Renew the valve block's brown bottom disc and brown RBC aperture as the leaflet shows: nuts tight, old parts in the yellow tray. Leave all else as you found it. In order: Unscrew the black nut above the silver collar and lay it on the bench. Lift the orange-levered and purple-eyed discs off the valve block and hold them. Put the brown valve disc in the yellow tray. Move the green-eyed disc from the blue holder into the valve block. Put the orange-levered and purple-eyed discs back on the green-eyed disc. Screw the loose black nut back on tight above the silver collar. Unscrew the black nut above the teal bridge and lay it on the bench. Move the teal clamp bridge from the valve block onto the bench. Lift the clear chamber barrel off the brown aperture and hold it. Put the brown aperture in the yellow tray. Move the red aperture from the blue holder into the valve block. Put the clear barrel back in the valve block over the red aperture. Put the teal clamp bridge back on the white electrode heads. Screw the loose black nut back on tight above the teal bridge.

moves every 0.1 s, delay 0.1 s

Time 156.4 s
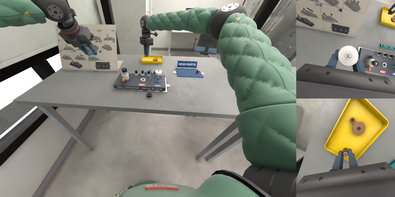C544 R500578463500600500565500424016e582511365 L428547381504586550600500493038e330506273

hold
hold
R501499499
R501504499
R501510499
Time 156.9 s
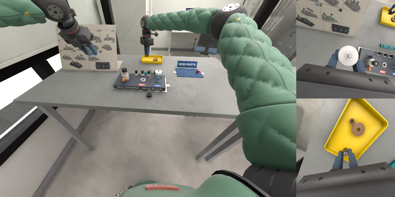C544 R500578463500600500565500424016e582511365 L428547381504586550600500493038e329506273

R502515499
R502515499
R501511499
R500505499
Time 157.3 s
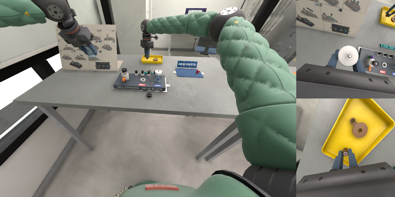C544 R501585463500600500565500424016e583514366 L428547381504586550600500493038e330506273

R501502499
R501500499500500500518
hold
hold
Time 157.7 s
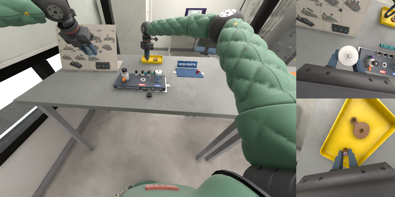C544 R501587463500600500565500424022e583515366 L428547381504586550600500493038e329506273

hold
hold
hold
R501491498e490502502
R502483498e490498501
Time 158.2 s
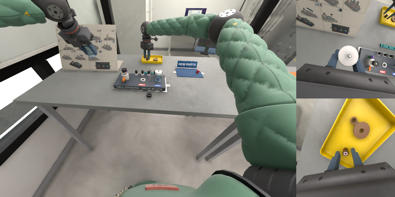C544 R500586463500600500565500424034e582515366 L428547381504586550600500493038e329506273

R505478497e493497500
R510478494
R523481486500499500500
R536484478500498500500
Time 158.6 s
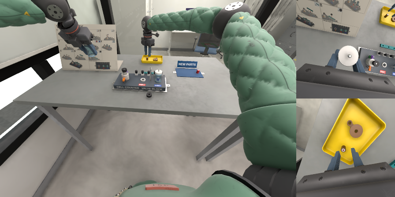C544 R503578461501600500566500425034e584510364 L428547381504586550600500493038e330506273

R544487473500497501500
R547490471500497501500
R548492471500496500500e544496483
R547494471499496500500e541497482
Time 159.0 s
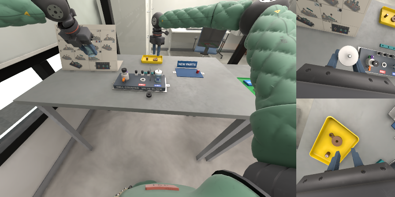C544 R521574450500600501569501427034e605506357 L428546381504586550600500493038e329506273

R547495470499496500500
R547496471499496500500
R548497471499495500500
R548497470500495500500
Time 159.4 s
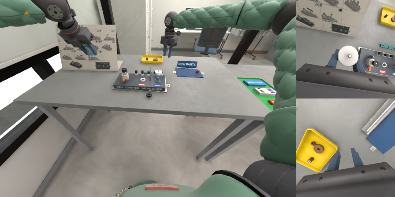C544 R542572438500600501573501432034e627504347 L428547382504586550600500493038e329507273

R547498470500496500500e538506476
R546497471499496500500e535506475
R545498471499496499500e534510475
R547500471500496499500e535513473
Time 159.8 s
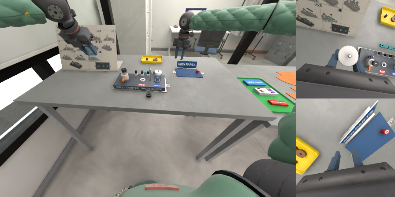C544 R562572425499600501578501437034e646506334 L428547382504586550600500493038e329506273

R546501471500496500500e534515472
R545502471499497500500e531515472
R543506472499497500500
R538508475
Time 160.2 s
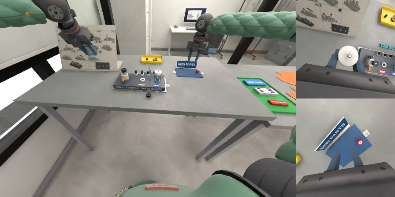C544 R582573413500600500581501441034e663513319 L428547382504586550600500493038e329507273

R527512482500498499500
R514513490
R504511496
R500507498
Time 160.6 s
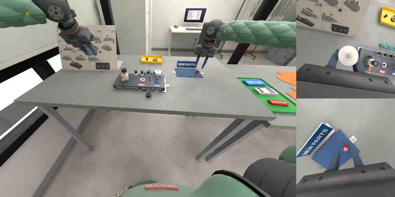C544 R592579407500600501583500444034e672520310 L428547382504586550600500493038e328507274

hold
hold
hold
hold
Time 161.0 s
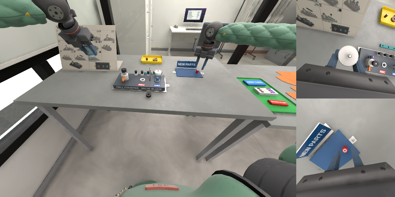C544 R592581407500600500583500444034e673521309 L428547382504586550600500493038e329507273

hold
hold
R498498499
R497498499
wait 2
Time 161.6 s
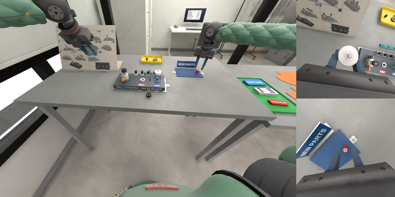C544 R591580407500600500583500443034e673521310 L428547382504586550600500493038e329507274

hold
R499503500
R499508500
R499510500e495499507
R499510499
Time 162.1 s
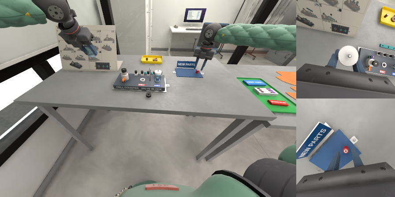C544 R591583407500600500583500443034e672521310 L428547382504586550600500493038e329507274

R499506498500500500500
R499503499
R499500499
R499500499
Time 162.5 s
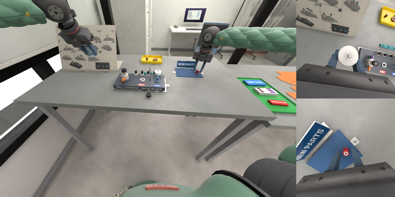C544 R591586408500600500582500443034e672522310 L428547382504586550600500493038e329507273

R500499499500500500466
hold
hold
hold
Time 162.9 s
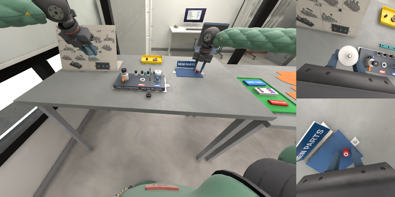C544 R591587408500600500583500443029e673522310 L428547382504586550600500493038e329507273

hold
hold
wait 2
R499491499
R497484498
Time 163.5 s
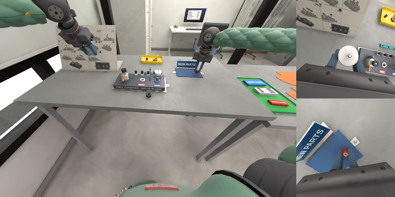C544 R591586408500600500582500443016e672522310 L428547382504586550600500493038e329507273

R489478498500499500500
R480476497500497500500
R466477495500496500500e481482519
R454481494500495500500e476478523
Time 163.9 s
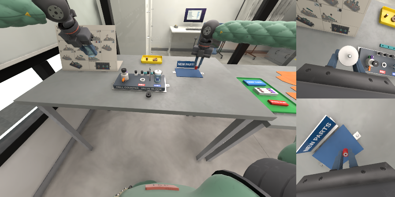C544 R585578407500600500584500446016e671519312 L428547382504586550600500493038e328507273

R448485494500494500500e472480527
R448488494500493500500e471484528
R449490492500492500500e470486528
R449491490500492501500e469486527
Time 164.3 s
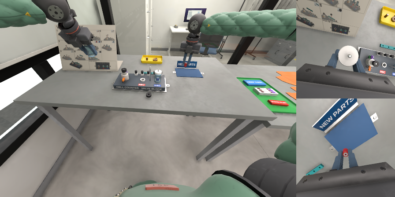C544 R561572404500600500590500456016e658509323 L428547382504586550600500493038e329507273

R448491488500492501500e469486525
R448491485500492500500e468487525
R450491483500491500500e468488523
R452491481500491501500e469488521
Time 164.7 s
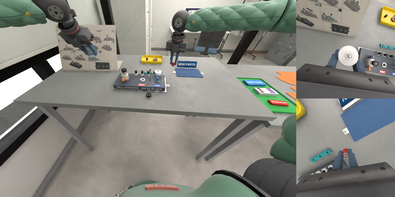C544 R541569399500600500594500465016e649504330 L428547382504586550600500493038e329507273

R452492478500492501500e468489520
R453492475500492500500e468489519
R455492473500492500500e468490518
R457492472500492500500e469490517
